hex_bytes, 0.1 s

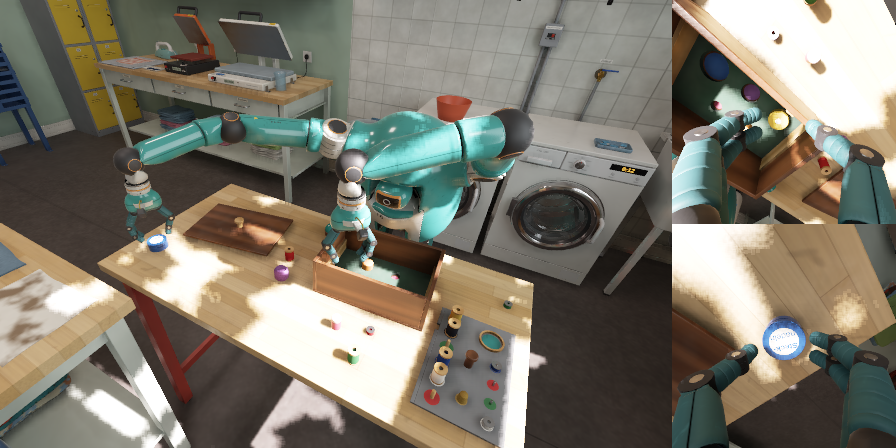R -530 626 800, -1 100 0, -90 -1 -43, 57, tips 0 -38 145, 12 36 146, -12 36 147. L 48 526 603, 2 100 1, -97 2 -26, 48, tips 0 33 145, 12 -32 147, -12 -32 147. Base. Camera 679, 2 58 81, 100 -3 0

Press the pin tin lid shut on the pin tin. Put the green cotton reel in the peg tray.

8008008008008008008CD80080080080080080080080080092C82B8508067F38A39E0800800800800800800800800800800800800
